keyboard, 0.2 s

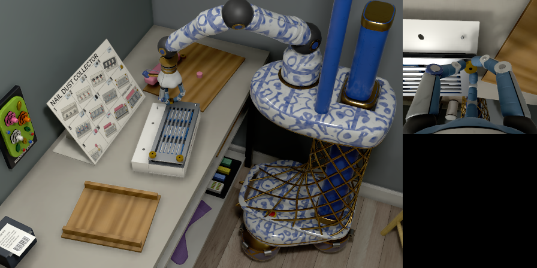R -134 1367 1550, -1 100 1, 63 0 78, 20, tips 0 -17 145, 19 1 145, -9 15 145. Base. Camera 1462, -1 71 71, 100 1 0

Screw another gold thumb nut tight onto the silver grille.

> r1 z2 thumb 0 -2 0 index 2 1 -1 middle -2 0 0
